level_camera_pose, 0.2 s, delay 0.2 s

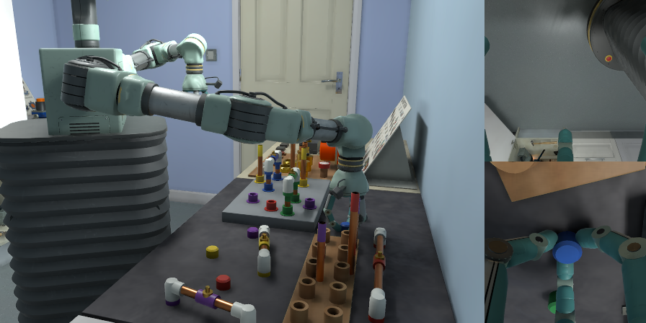R 260 426 993, 0 100 0, -49 0 87, 21, tips 0 -17 146, 17 10 146, -17 9 146. L -167 224 1517, 0 100 0, 21 0 -98, 142, tips 0 82 147, 71 -41 147, -71 -41 147. Base. Camera 441, 0 25 97, 100 0 0
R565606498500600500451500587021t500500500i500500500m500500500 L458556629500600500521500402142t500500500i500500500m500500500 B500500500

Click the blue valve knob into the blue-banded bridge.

R564595501500600500450500586007t500516492i480488488m520489488
